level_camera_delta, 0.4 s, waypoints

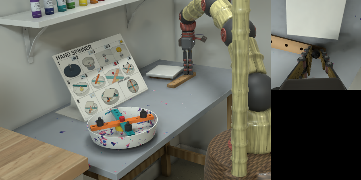R 225 666 1994, 0 100 1, 34 -1 94, 24. Base. Camera 703, -3 35 93, 100 8 0

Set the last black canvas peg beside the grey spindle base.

R499482499500499500476 B500500500
